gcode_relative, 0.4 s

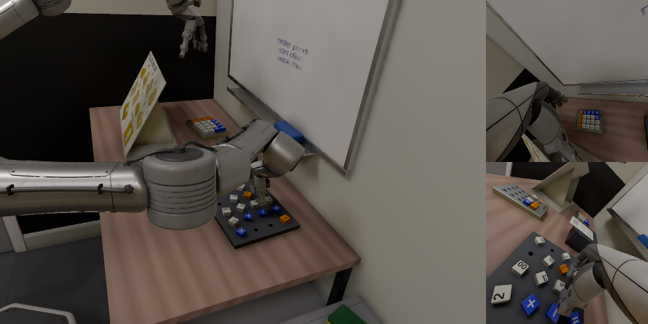R 754 -259 803, 4 -1 -100, 34 94 0, 13, tips 16 30 123, 18 72 124, 7 47 80, -10 43 71. L 799 161 1114, 0 0 -100, -87 -50 0, 104, tips 9 10 133, 25 -112 135, 6 -113 135, -11 -113 131. Base. Camera 214 -817 1379, 56 65 -51, 79 -61 8

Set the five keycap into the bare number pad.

T1 G91 G1 X-0.7 Y0.7 Z-12.5 A0.2 B0.2 C0.3 S1.9
T1 M100 (thumb) 1.2 5.8 0.2
T1 M100 (index) 1.2 -7.3 0.4
